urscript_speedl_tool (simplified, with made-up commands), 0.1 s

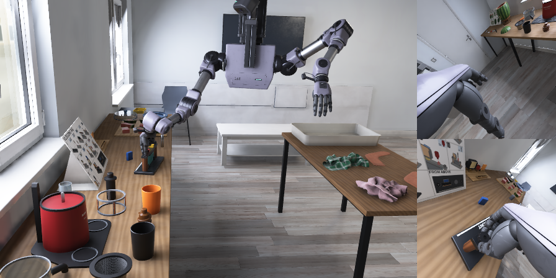R -320 621 1849, 1 100 -1, -37 1 93, 19, tips 15 29 124, 22 64 125, 5 62 125, -12 43 55, -28 40 51. L 515 337 1676, 0 100 0, 16 0 99, 96, tips 15 12 123, 26 -105 124, 5 -106 125, -16 -106 122, -40 -102 103. Base. Camera 743, 1 28 96, 100 -3 0

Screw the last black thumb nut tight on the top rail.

right: speedl(in_tool([0.000, 0.000, 0.000, 0.08, -0.02, -0.09]), a=5)
right: rq_move(244)
right: set_thumb([-0.010, -0.070, 0.010])
right: set_index([0.000, 0.032, 0.003])
right: set_middle([0.000, 0.030, 0.000])
right: set_ring([0.000, 0.000, 0.000])
right: set_little([0.000, 0.000, 0.000])
left: speedl(in_tool([0.000, 0.000, 0.000, 0.00, 0.00, 0.00]), a=5)
left: rq_move(0)
left: set_thumb([0.000, 0.000, 0.000])
left: set_index([0.000, 0.000, 0.000])
left: set_middle([0.000, 0.000, 0.000])
left: set_ring([0.000, 0.000, 0.000])
left: set_little([0.000, 0.000, 0.000])
set_base([0.000, 0.000, 0.00])
